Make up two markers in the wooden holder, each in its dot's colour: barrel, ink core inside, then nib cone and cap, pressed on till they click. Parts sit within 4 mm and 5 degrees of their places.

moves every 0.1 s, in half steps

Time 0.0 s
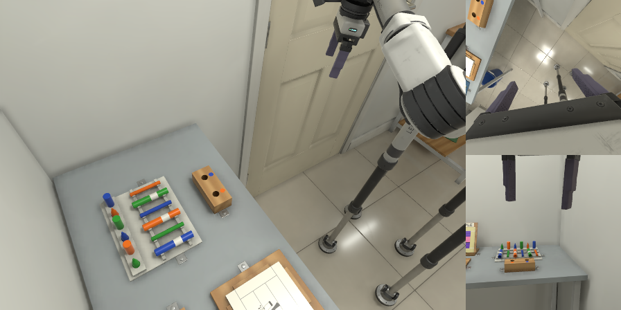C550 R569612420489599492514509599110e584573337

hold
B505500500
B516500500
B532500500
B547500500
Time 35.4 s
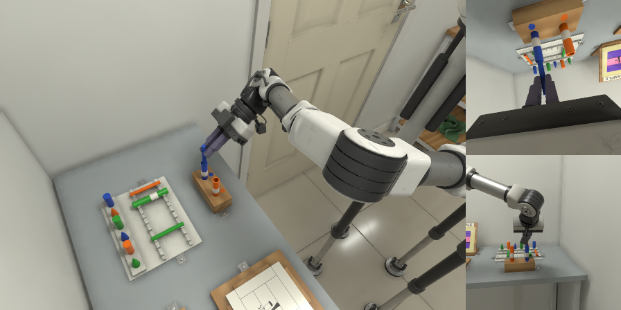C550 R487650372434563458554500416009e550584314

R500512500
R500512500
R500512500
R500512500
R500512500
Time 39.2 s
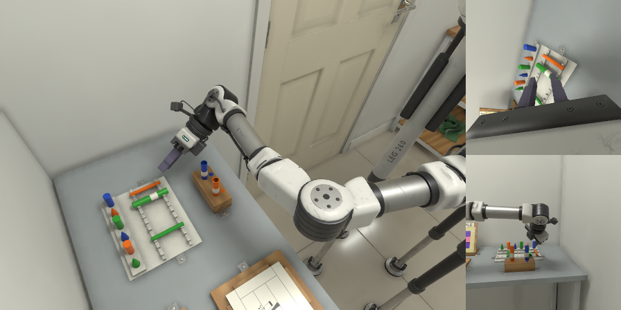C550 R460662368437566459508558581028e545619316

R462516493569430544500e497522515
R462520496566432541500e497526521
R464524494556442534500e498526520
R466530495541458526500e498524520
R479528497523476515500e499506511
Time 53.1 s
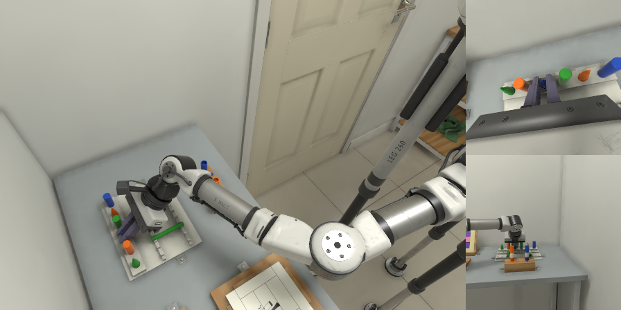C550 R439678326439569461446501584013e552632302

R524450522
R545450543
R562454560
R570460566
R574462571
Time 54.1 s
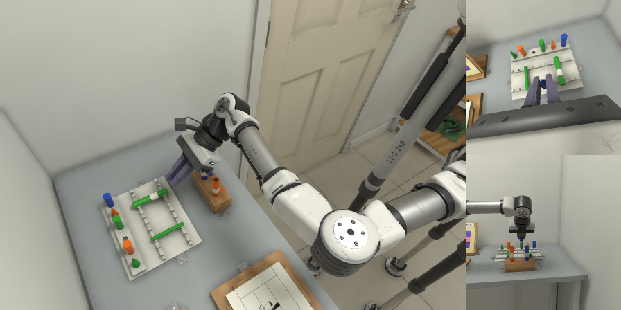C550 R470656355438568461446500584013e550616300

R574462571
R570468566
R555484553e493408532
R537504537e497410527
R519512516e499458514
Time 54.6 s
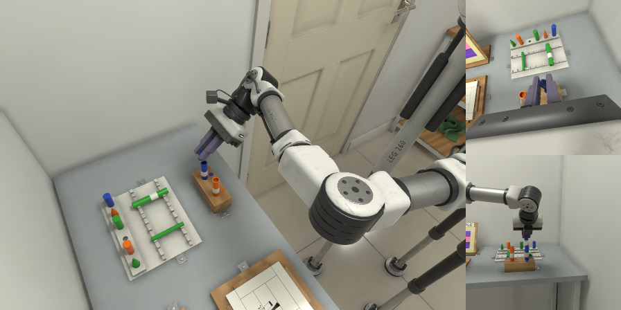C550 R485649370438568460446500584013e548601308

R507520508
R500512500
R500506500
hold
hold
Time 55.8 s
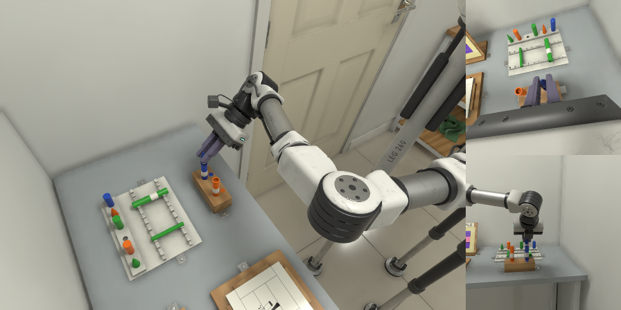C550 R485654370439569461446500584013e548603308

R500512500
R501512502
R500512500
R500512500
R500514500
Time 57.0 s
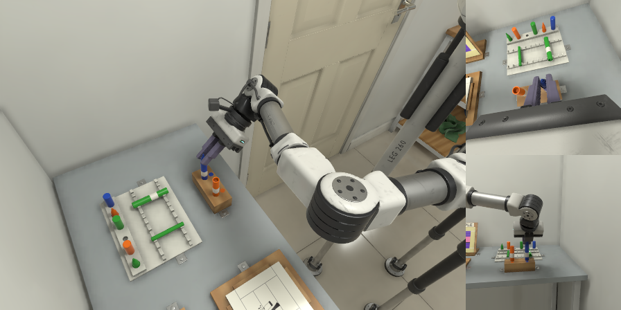C550 R485656371439568460446500584013e547605308

hold
hold
hold
hold
R500484500
R499464498
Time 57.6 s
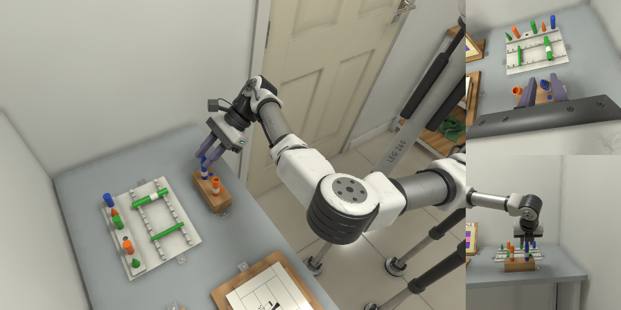C550 R485656371439569461446500584029e547604308

R484452490
R463456482
R436484468
R417512458
R406530452
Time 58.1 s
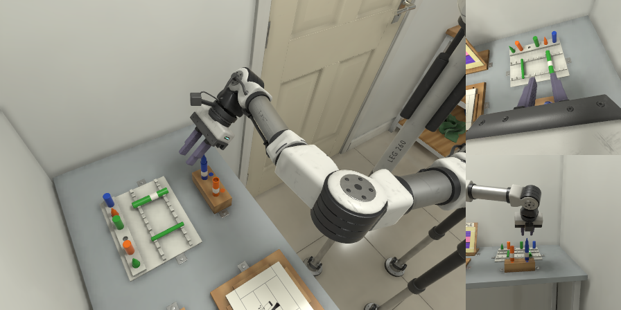C550 R476649366439569461446500584029e548602307

R403532451
R404532453
R404530453500502503500
R403530451
R404532453
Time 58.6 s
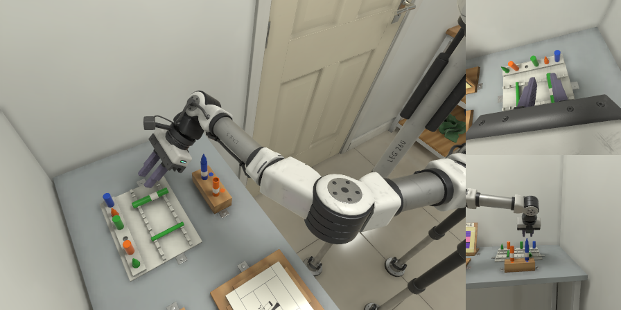C550 R449657352439569461446500584029e547608310

R406530454498500501500
R411532458
R432532466
R456534477
R478528490
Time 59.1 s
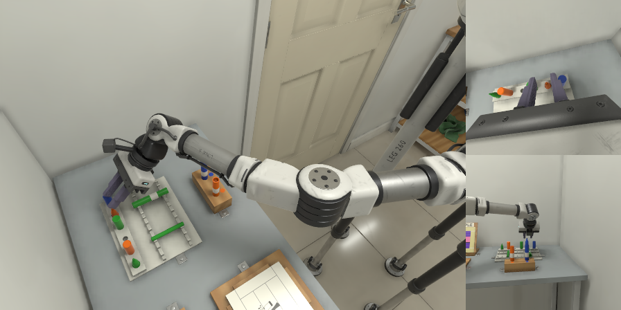C550 R430665342439568460446501584029e544614321

R492520497
R498512501
hold
hold
hold
hold
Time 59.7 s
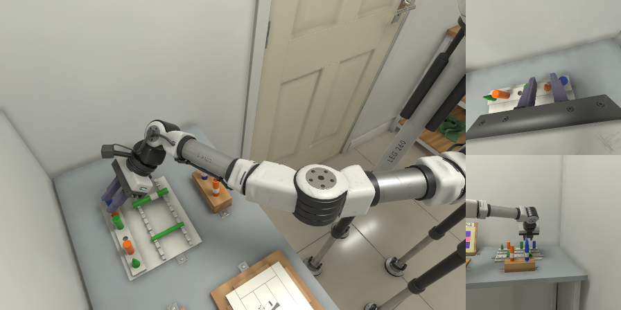C550 R429668342439568460446501584029e543616322

R500518500501500502500
R497536500
R499548498
R500542500
R500530500
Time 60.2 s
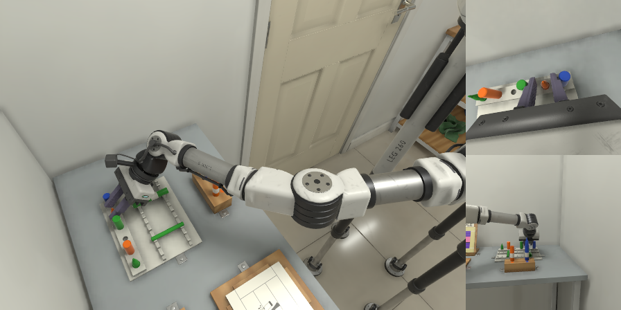C550 R429677342438568461446500584029e543620323

R500520500
R500510500
R500504500
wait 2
R500500500500500500472
hold
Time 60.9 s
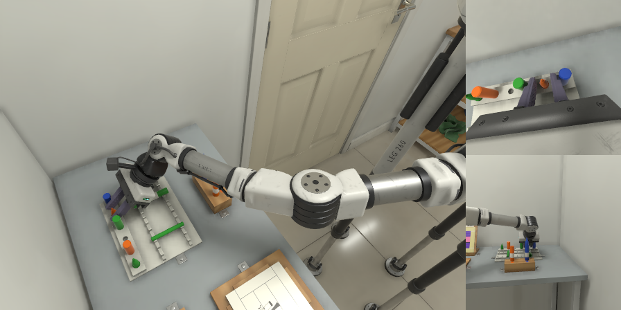C550 R429679342438568460446500584029e544622323

hold
hold
hold
hold
hold
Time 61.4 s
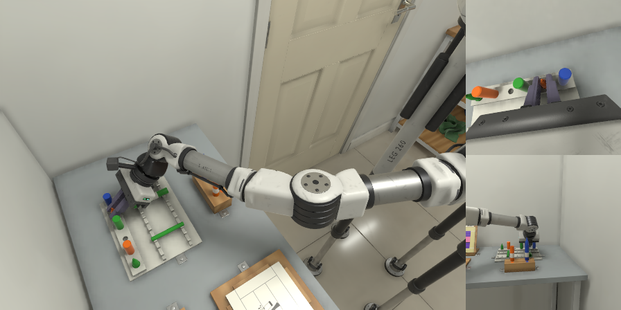C550 R429679342438568460446500584013e544622323

hold
R500482500
R507462502
R533450508
R566452515
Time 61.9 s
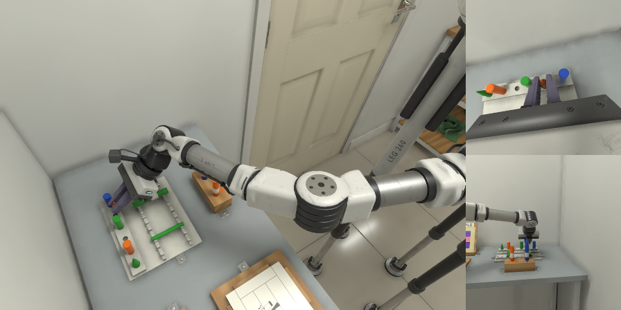C550 R433671343438568461446500584013e544618319

R588454520
R599460520
R603462522
R605462524e519460455
R603462525e520462459
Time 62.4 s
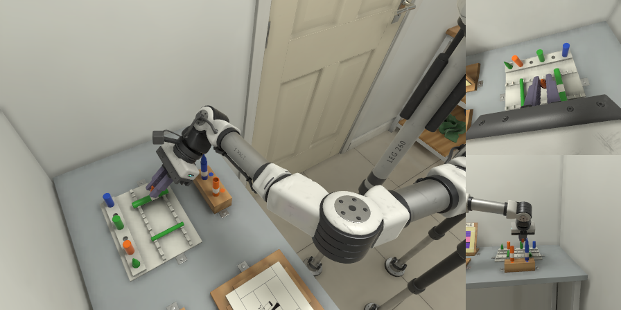C550 R459661349437567461446499584013e549609302

R605462524
R605462524499500498500
R605464524
R602464524
R596466523
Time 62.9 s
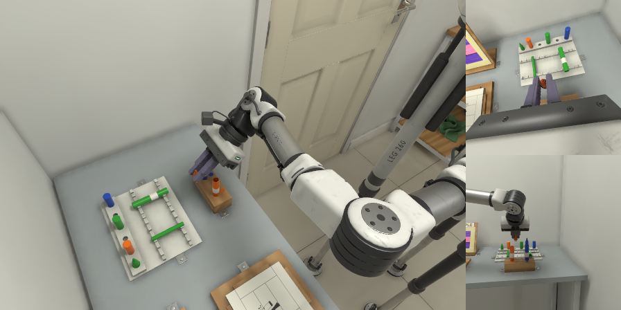C550 R485651355437568461447500585013e554602295

R578484520e506470500
R556502513499498498500e504464505
R529514507e501476507
R511516504
R500514500
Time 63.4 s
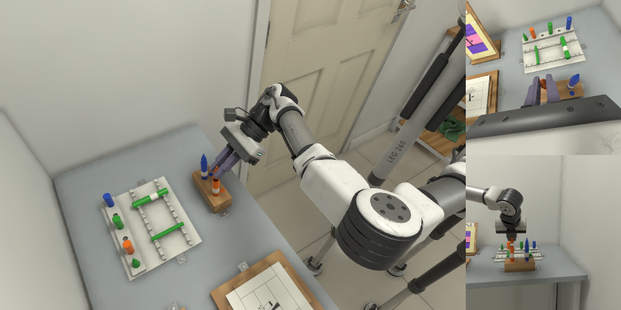C550 R495652357438568460446500584013e555596295

hold
hold
R500500500
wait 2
R500502500
R498506501502500499500
R497510500
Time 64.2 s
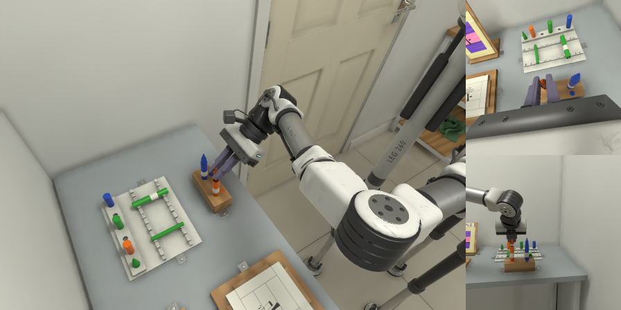C550 R494653357438568461446500584013e554597295

R497512500
R500512500
R500512500
R500512500
R500512500
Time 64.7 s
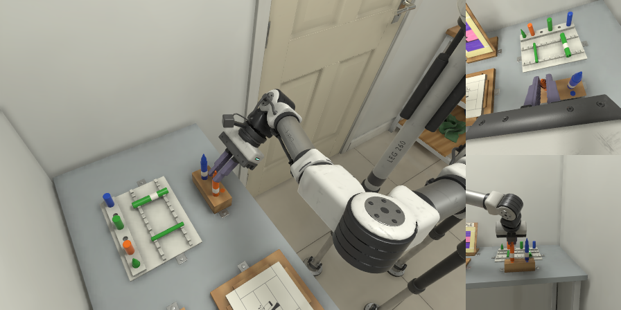C550 R494656357438568461446500584013e554599295

R501514502
R500516500
hold
R499502498502500499500
hold
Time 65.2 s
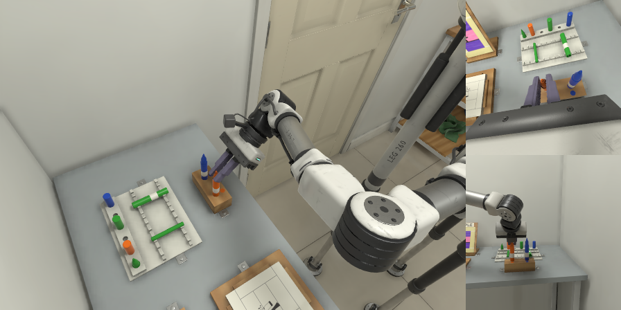C550 R494656357438568460446500584013e554599296

hold
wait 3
R500502500500500500516
hold
hold
hold
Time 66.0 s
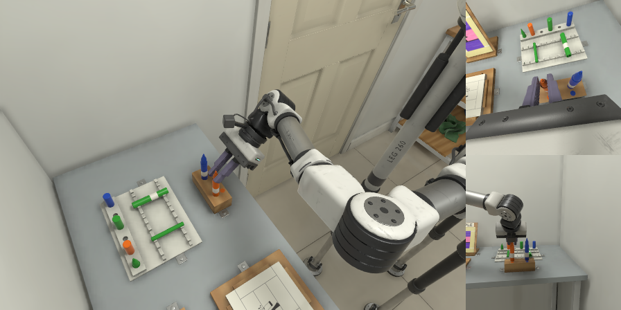C550 R494656357438568460446500584024e554599295

hold
hold
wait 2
R500480500
R497460500
R476452497
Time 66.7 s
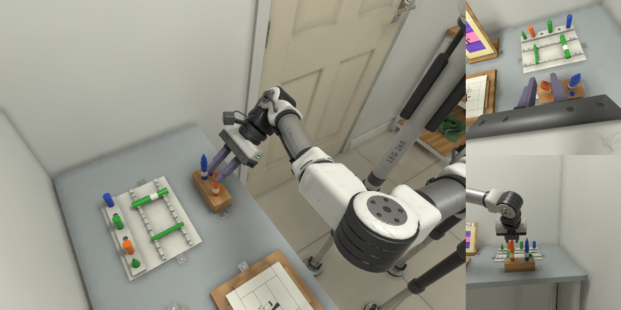C550 R494652357438568461446500584029e554597295

R449460496
R418484494
R397510491
R387526488
R385528488
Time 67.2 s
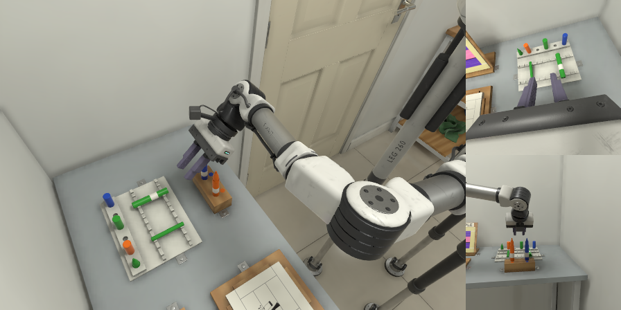C550 R473650355439568460446500584029e552598300

R386528490
R386526490
R386528490
R386528490500502503500
R387528488
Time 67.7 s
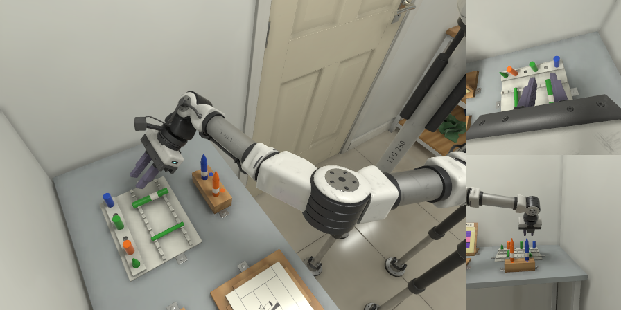C550 R447656352439568460446501584029e545606314

R392528490
R410530493
R435532495
R463528497
R486522499
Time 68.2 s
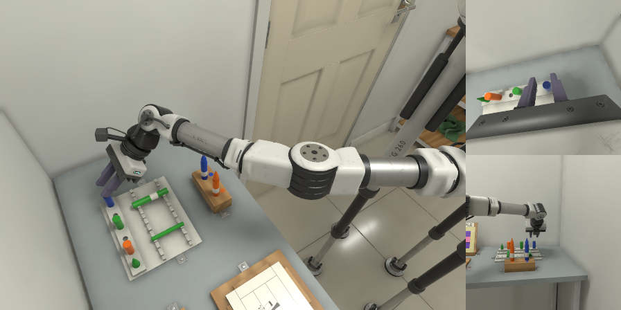C550 R424664350438568460446500584029e542615335

R498516501
hold
hold
hold
hold
R499518498
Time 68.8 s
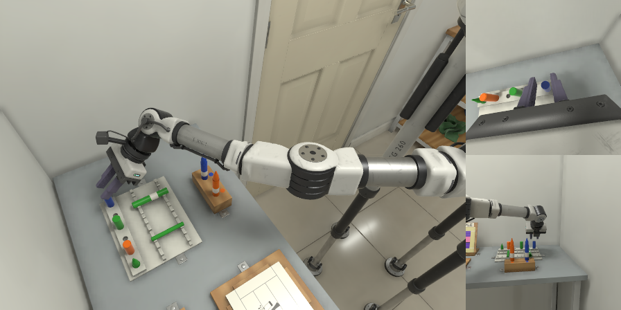C550 R424666350438567460446500584029e542616335

R499536498
R500546500
R500540500
R500530500
R500520500
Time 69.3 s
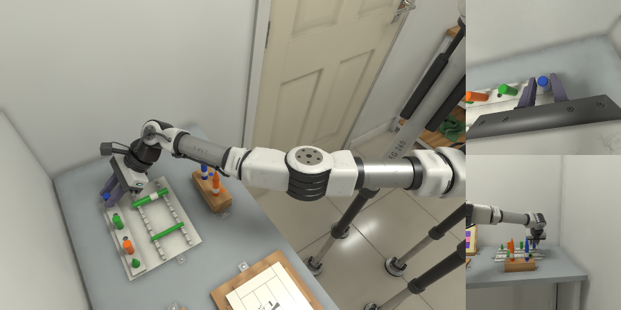C550 R424676350438567460446500584029e542621337

hold
hold
R500500500
hold
R500500500500500500472
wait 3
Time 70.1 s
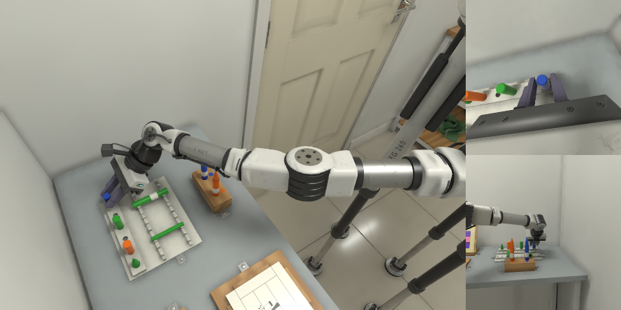C550 R424676350438567460446500584025e542621338

hold
hold
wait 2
R500482500
R507462502
R532448510
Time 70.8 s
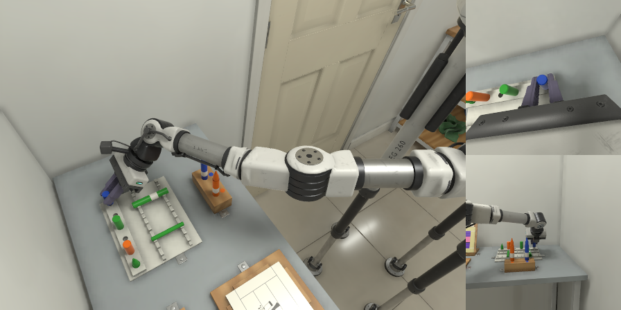C550 R424673350438567460446500584018e542619336

R559444520
R582446525
R593448531
R598452532
R598450535
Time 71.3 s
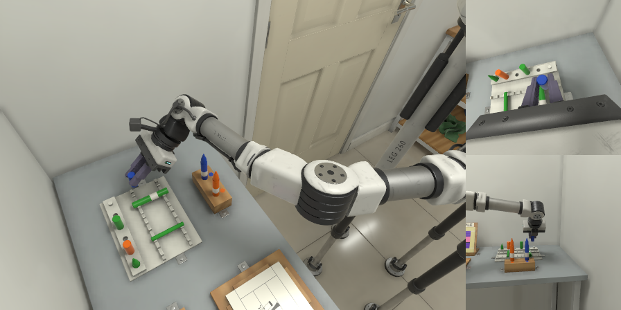C550 R442660356437567460447500585018e545608317

R598452532
R597452533e513456473
R597450533
R598450535
R597452533
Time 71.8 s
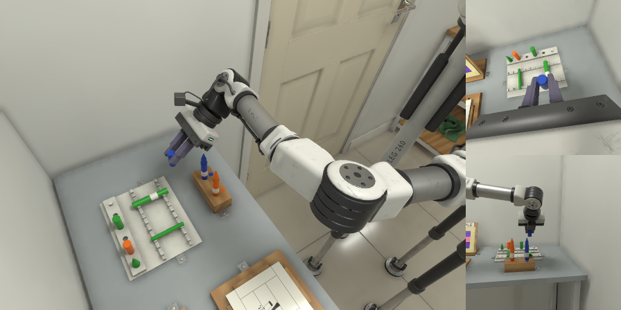C550 R469646365437567461447499585018e548597309

R593456531499498498500
R575474526
R554496520
R528510511
R510514505
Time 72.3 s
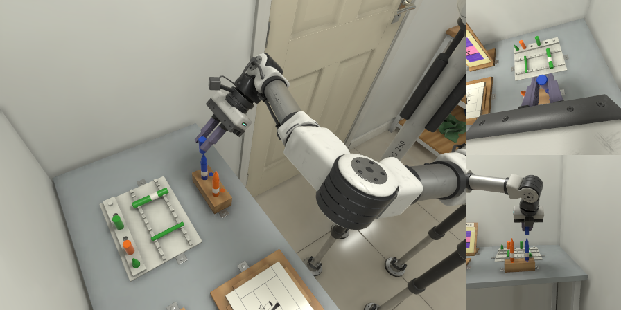C550 R486641371438567460446500584018e549593309

R501512502
R500508500
hold
R500502500
hold
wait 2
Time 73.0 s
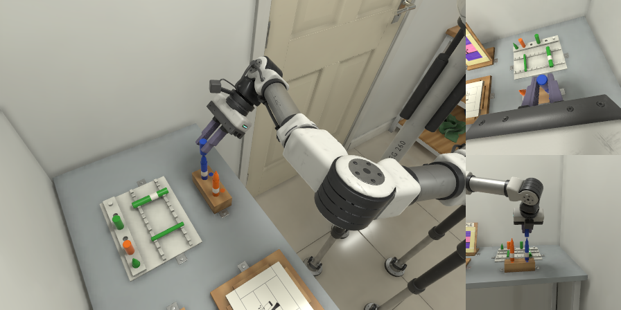C550 R486643371438567460446500584018e549594309

R500506500
R499514498
R499524498
R500530500
R500532500
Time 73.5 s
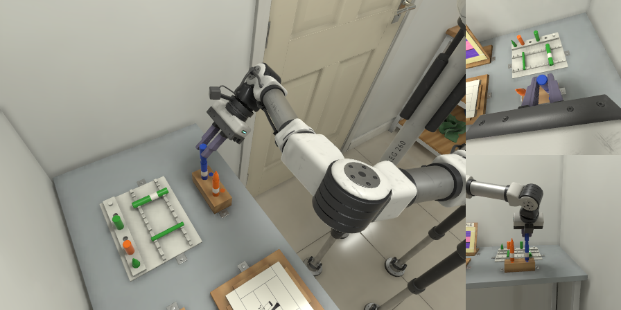C550 R486648371438567460446500584018e548596309

R500530500
R500528500
R500526500
R500522500
R500528500
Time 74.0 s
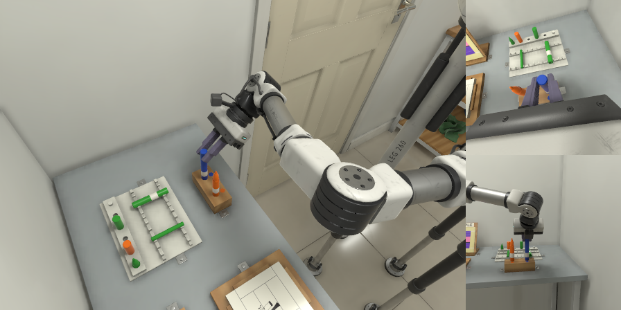C550 R486653371437566460446499584018e548599309

R499530498500500497500
R497532497
hold
hold
hold
R496520495503500495510
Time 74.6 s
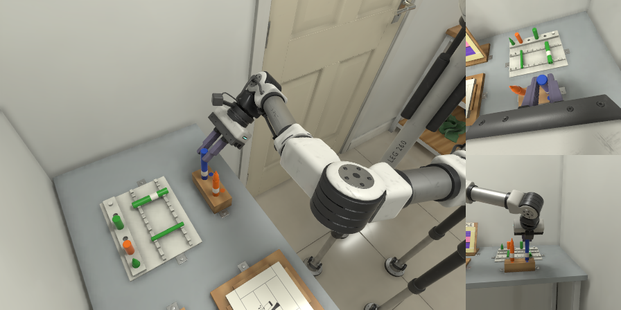C550 R486653371436565459446500584018e547600310

R496508495
R496506495502500496500
hold
hold
hold
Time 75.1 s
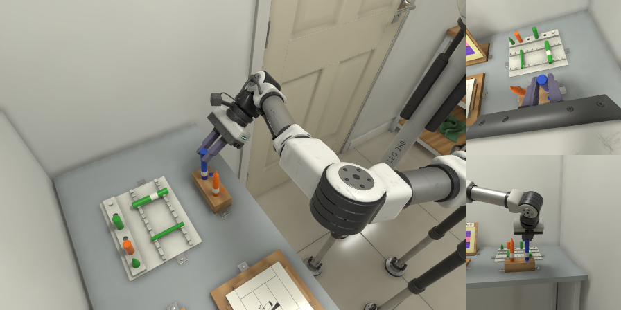C550 R486653371437566460446500584018e548599309

hold
hold
hold
hold
R500482500
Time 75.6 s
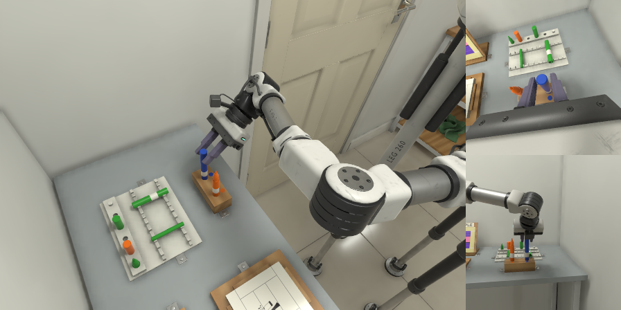C550 R486653371437567460446500584028e548599309

R497460497
R489444484
R473446465
R453476442
R439512423500500497500
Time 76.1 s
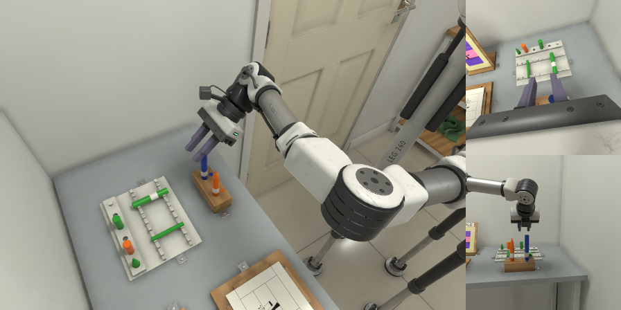C550 R479643362438567460446500584028e550594305

R433536413
R433538413
R432534414502500499500
R432534414
R432534414
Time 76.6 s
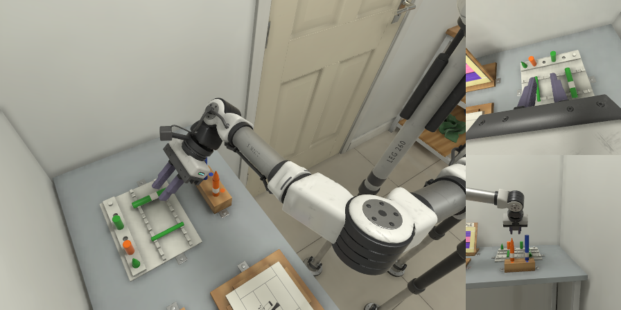C550 R461653340439569460446501584028e554600295

R433536415500502500500
R433536415502502499500
R435534418e502518493
R448534434e499518498
R463534453
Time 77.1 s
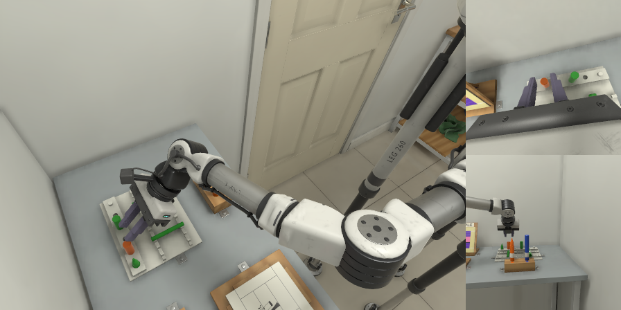C550 R446662320440570461446501584028e555606292

R480530477
R493522492
R500512500
R501506502
hold
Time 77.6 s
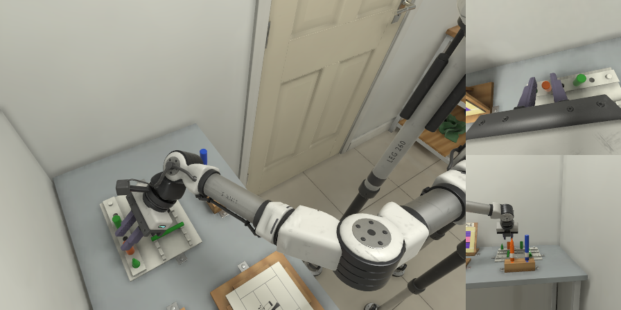C550 R445666318440569461446501584028e554609292

hold
hold
R498518501
R498536501
R498546501
R500540500
